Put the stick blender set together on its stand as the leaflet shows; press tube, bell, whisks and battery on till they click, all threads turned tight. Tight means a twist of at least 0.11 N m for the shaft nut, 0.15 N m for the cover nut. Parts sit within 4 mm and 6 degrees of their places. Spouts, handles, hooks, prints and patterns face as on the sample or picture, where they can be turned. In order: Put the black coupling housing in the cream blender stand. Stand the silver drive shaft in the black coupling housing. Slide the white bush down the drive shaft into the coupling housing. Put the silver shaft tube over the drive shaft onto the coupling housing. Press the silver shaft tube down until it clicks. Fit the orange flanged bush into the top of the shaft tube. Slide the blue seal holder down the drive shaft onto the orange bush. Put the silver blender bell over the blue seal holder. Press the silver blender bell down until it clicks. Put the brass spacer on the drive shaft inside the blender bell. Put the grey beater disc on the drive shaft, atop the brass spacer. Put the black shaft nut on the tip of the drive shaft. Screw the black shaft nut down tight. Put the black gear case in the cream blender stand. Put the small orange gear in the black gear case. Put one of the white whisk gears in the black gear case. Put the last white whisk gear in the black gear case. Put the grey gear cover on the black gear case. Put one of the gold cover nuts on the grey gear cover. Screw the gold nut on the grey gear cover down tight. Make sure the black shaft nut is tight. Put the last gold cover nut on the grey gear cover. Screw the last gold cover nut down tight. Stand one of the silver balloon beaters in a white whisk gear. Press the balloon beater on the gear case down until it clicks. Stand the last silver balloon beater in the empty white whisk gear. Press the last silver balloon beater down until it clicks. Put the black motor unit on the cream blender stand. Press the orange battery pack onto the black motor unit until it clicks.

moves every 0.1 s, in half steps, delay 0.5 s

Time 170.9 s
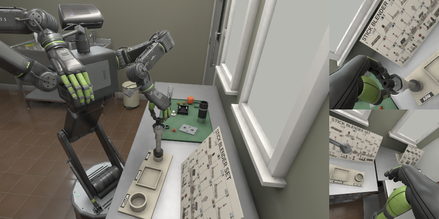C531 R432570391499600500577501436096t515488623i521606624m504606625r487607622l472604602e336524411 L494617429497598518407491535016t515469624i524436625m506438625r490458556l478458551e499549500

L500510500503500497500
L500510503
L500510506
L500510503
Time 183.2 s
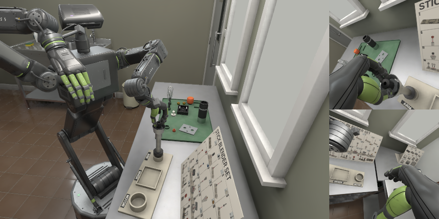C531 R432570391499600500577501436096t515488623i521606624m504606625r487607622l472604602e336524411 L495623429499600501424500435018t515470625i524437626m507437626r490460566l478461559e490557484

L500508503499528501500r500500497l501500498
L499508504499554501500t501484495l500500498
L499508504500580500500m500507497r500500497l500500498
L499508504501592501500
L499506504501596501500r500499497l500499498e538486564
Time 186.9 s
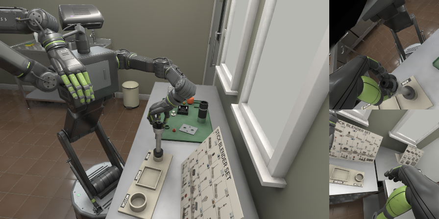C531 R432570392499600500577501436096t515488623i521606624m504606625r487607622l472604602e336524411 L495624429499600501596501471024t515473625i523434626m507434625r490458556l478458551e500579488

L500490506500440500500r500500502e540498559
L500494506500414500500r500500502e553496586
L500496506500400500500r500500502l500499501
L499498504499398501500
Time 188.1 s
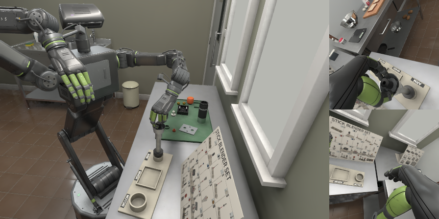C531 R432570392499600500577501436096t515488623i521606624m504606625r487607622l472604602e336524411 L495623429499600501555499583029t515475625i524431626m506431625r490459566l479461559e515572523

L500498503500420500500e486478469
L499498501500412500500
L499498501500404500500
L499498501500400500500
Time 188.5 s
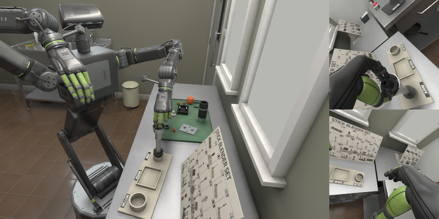C531 R432569392499600500577501436096t515488623i521606624m504606625r487607622l472604602e336524411 L495623429498600501500499600029t515475625i524431626m506431625r490460567l479461560e513559526

L500498500500398500500e459478417
L499498501500396500500
L499496501503398500500
L497498503503398500500e452508418
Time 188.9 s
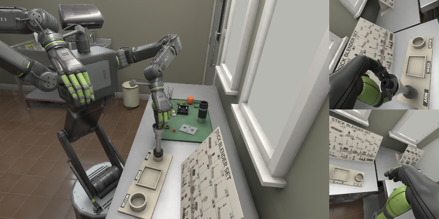C531 R432570392499600500577501436096t515488623i521606624m504606625r487607622l472604602e336524411 L495623429498600501442498581029t515475625i524431626m506431625r490460567l479461560e509554517

L497500503501396501500e447506422
L500498503500400500500t500497500i500503500m500502500
L499498501500424500500t500494499i500504499r500500499l500500499
L499500504501452501500t500498500i500502500m500502500l501500500e491536472
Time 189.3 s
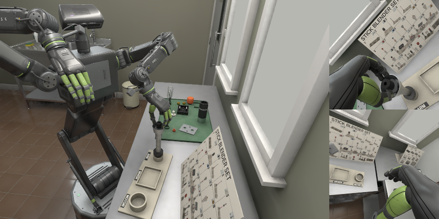C531 R432570391499600500577501436096t515488623i521606624m504606625r487607622l472604602e336524411 L495623429499600500402499519029t515475625i524431626m506431625r490460567l479461560e500552500

L500498506500476500500
Lt500501500
hold
hold
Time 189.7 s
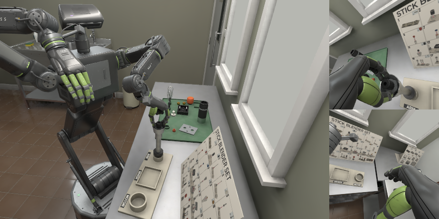C531 R432570391499600500577501436096t515488623i521606624m504606625r487607622l472604602e336524411 L495623429499600500415499447027t515474625i524432626m506432625r490460566l479461560e491555486

L499498501t500496500i500506500m500505500
hold
Lt500496500i500506499m500505500
Li500503499m500500499
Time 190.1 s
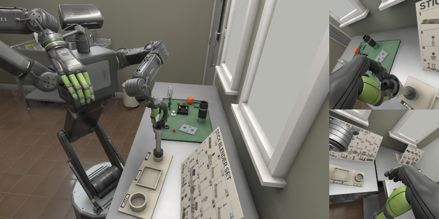C531 R432570392499600500577501436096t515488623i521606624m504606625r487607622l472604602e336524411 L495623429499600501425500434024t515473624i524433626m506433625r490460566l479461560e491558485

Lt501492497i499505498m500502498r500499499l500500499
Lt502485496i498507498m500505498r500500497l500500497
Lt502484495i498509497m500506498
L500502503500512500500r500500497l501500497
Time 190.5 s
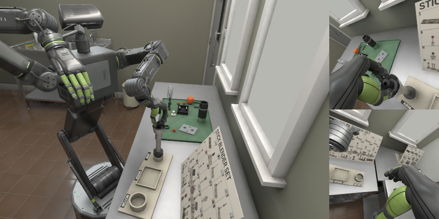C531 R432570391499600500577501436096t515488623i521606624m504606625r487607622l472604602e336524411 L495623429499600501425500434019t515471625i524437626m506438625r490460566l479461560e491558485

L500508503500528500500t501490498i499508498m499503499r500500497l501499497
L499508504500554500500t501490497m499503499r500500497
L499508504500580500500t501488497i499508498m500504499r500500497l500500498
L501508504499594501500t502486496i499509498r500500497l500500498
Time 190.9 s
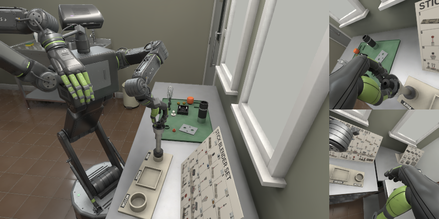C531 R432570392499600500577501436096t515488623i521606624m504606625r487607622l472604602e336524411 L495623429499600501425500434016t515469624i524437626m507439624r490460564l479461558e491558485

L501506504500596503500i498510497m500505498l500500498e538486564
L499506504501594501500t502486496r499499498l500499498
L499508504500596500500
L499506504500596500500e541510578
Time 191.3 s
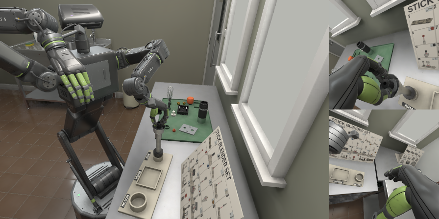C531 R432570392499600500577501436096t515488623i521606624m504606625r487607622l472604602e336524411 L495623429499600501409500459016t515469624i524437626m506439624r491460560l480460554e495556491

L499506507500596500500m500504499r500499499l500499499
L500508506500592500500
L500508506500590503500e529528565
L500506506500586503500t501485496r500498499e521526552
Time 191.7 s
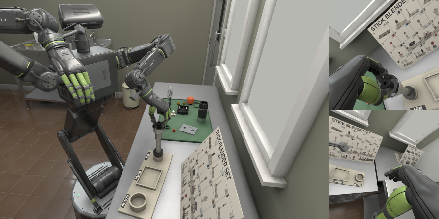C531 R432570392499600500577501436096t515488623i521606624m504606625r487607622l472604602e337524411 L495623429499600501404498528015t515469624i524438626m506440624r490460558l479460552e504554506

L500506506500578500500
L500506503500572500500
L500506503499568501500
L500506503499568501500
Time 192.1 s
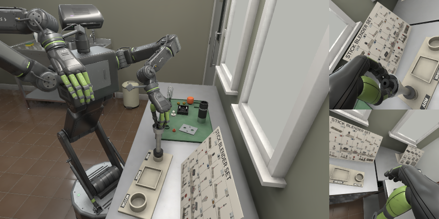C531 R432570392499600500577501436096t515488623i521606624m504606625r487607622l472604602e336524411 L495623429499600501445499583015t515469624i524438626m506440624r490459557l478459551e511558521

L501506504500568500500
L501506504500574500500
L499506504500582500500
L499506504501590501500e491540443
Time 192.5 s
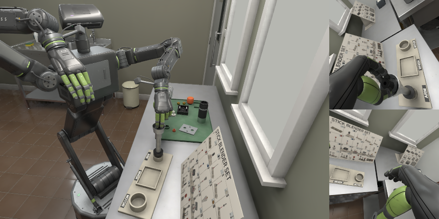C531 R432570392499600500577501436096t515488623i521606624m504606625r487607622l472604602e336524411 L495623429498600501499499600015t515469624i524438626m506440624r490457556l478459551e514565526

L500506503501592501500t500485495
L499506501500594500500
L499506501500596500500e463512410
L499506504500596500500
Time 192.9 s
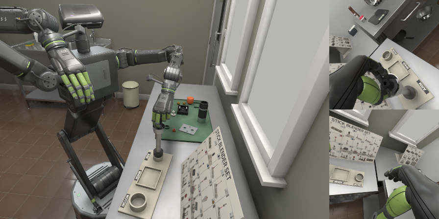C531 R432570392499600500577501436096t515488623i521606624m504606625r487607622l472604602e336524411 L495623429499600501550500587015t515469624i524438626m506439624r490457556l478459551e515575522

L499504504501594499500
L499504504503572500500
L500504503503546500500t501489497i499508498m500504499
L501504504500524500500t500496499i500503499m500501499
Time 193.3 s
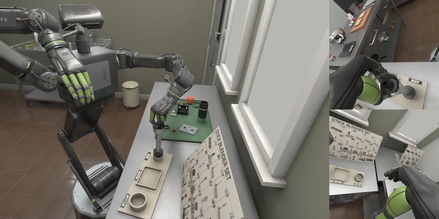C531 R432570392499600500577501436096t515488623i521606624m504606625r487607622l472604602e336524411 L495623429499600500593501536015t515469624i524438626m506439624r490457556l478459551e510580505

Lt500501500i500499500m500499500
Lt500503500i500497500m500497500
Lt500505500i499495500m500495500
Lt500505500i499494500m500493501r500501502l500502502
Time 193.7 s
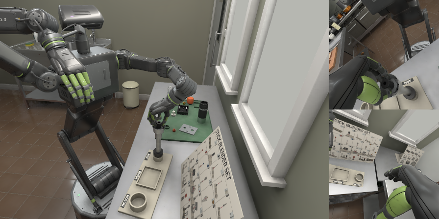C531 R432570391499600500577501436096t515488623i521606624m504606625r487607622l472604602e336525411 L495623429498600501597502478015t514469624i524438626m506439624r490457556l478459551e501580489

Li500496500m500495501r500502506l500502505
Lt501501501i500499500r500501504l500501504
L499498504500498500500t501500500r500501503l500500503
L499492504500486500500r500502504e509492508
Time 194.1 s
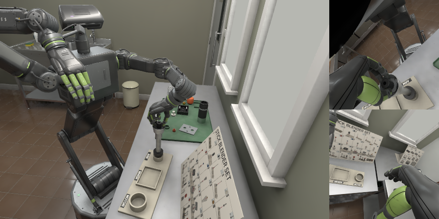C531 R432570392499600500577501436096t515488623i521606624m504606625r487607622l472604602e336525412 L495624429499600501596502471020t514471624i524435626m506437624r490457556l478459551e500580488

L500488503500470500500l500500502e518490524
L501490504500442500500e537494556
L500498506500414500500r500500502l501500502
L500496506500400500500
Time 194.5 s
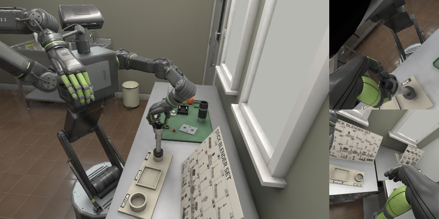C531 R432570391499600500577501436096t515488623i521606624m504606625r487607622l472604602e336525411 L495624429499600501596502471029t515475624i524431626m506432625r490459560l478460555e500580489

L499496504500398500500r500499501l500500502
L499496504499398499500r500499501e531484593
L497498503497400500500l500500501e520466582
L499498501497406500500
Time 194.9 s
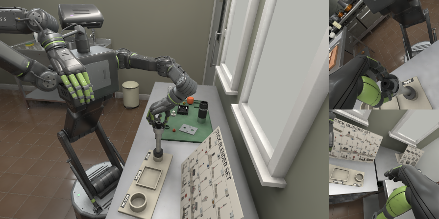C531 R432570391499600500577501436096t515488623i521606624m504606625r487607622l472604602e336524411 L495623429499600502600501504028t515475624i523431626m506431625r490461564l478460557e508579501

L497498503499414501500
L497496503499420501500e493442524
L499498501500426500500
L499498501500428500500
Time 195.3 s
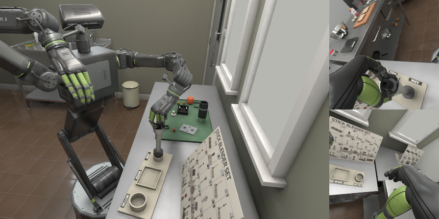C531 R432569392499600500577501436096t515488623i521606624m504606625r487607622l472604602e336524411 L495622429499600502569499572028t515475624i523431626m506431625r490460566l478460559e515575520

L499498501500426500500
L499498501500422500500
L499498501500416500500e476462453
L499498501500408500500
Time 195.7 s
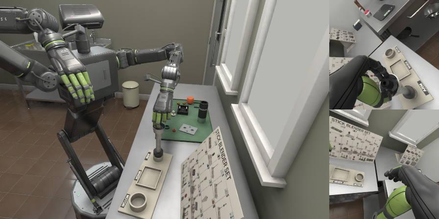C531 R432569392499600500577501436096t515488623i521606624m504606625r487607622l472604602e336524411 L495623429498600501513499599028t515475624i523431626m506431625r490460566l479460559e514563527

L497496500500402500500e463470424
L497498500500398500500
L500498500500396500500e452486412
L500500503500398500500
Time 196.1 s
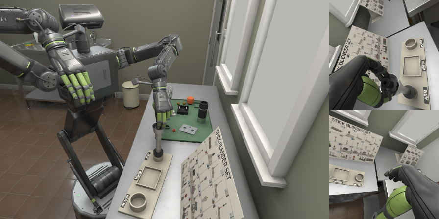C531 R432570392499600500577501436096t515488623i521606624m504606625r487607622l472604602e336524411 L495623429498600501458498591028t515475624i523431626m506431625r490460566l479460559e510554521

L500498503501398499500
L497498503501396501500e454518424
L497498503501398501500t500498500i500503499m500502500
L497498503500422500500t500497499
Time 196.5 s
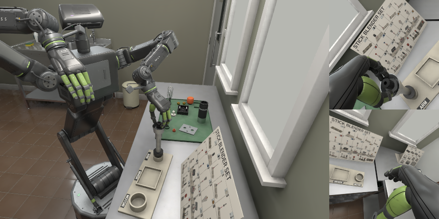C531 R432570392499600500577501436096t515488623i521606624m504606625r487607622l472604602e336524411 L495623429498600500408498539028t515475624i523431626m506431625r490460566l479460559e501549504

L499500501500450500500t500499500i500502500e491536472
L501498504500474500500t500497500i500502500m500502500
Lt500492498i500504499m500504498r500500497l500500498
L499498504t500501500i500501500m500501500r499500500l500501500
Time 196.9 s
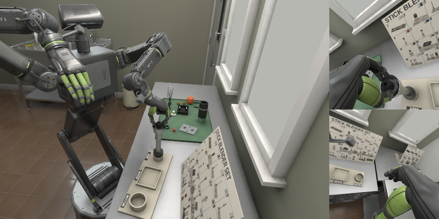C531 R432570391499600500577501436096t515488623i521606624m504606625r487607622l472604602e336524411 L495623429499600500407499463028t515475624i523431626m506431625r490460566l479460559e492553488

L497498503500500500500t500502501i500498501m500499501r500500501
Lt500503501
Li500499500
hold
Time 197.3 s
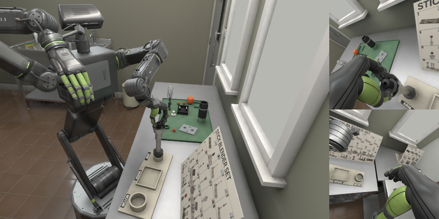C531 R432570391499600500577501436096t515488623i521606624m504606625r487607622l472604602e336524411 L495623429499600501425500434023t515472624i523435625m506434625r490460566l479460559e491557485

Lt500495500i500507499m500506499
Li500505500
Li500505500m500506500
L500498503t500496499i500501499m500500499r500500499
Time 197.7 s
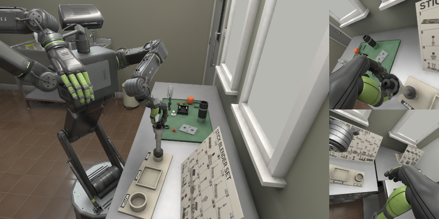C531 R432570391499600500577501436096t515488623i521606624m504606625r487607622l472604602e336524411 L495623429499600501425500434024t515473624i523434626m506434626r490460566l478461559e491557484

Lt501491497i499503498m500502498r500500497l501499498
Lt501488496i499504498m500503497l501499497
L500500503500504500500t501490497m500504498r500500497
L500504503500516500500i499507499m500505499r500500497l501500498
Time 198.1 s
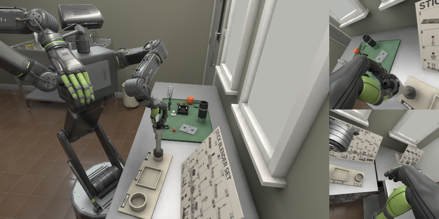C531 R432570392499600500577501436096t515488623i521606624m504606625r487607622l472604602e336524411 L495623429499600501425500434018t515471625i524438626m506439626r490460566l478461559e491557484

L500508503500532500500l500500498
L499508504500558500500t500490497i499507498r500500497l500500498
L500506506499582501500t500488497i499507498l500500498
L500506506500594503500t500486496i499508497m500504498r500500497l500499498
L499506504501596501500l500499498e538488564
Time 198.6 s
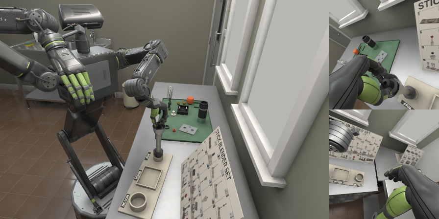C531 R432570391499600500577501436096t515488623i521606624m504606625r487607622l472604602e336524411 L495623429499600501421500438016t516469624i524437625m506439624r491460562l479460556e491557485

L497506503500594500500r499499498l500499498
L499506504499596501500r499499498
L499506504500596503500e543510579
L499506504501594501500t500486496r500499499l500499499
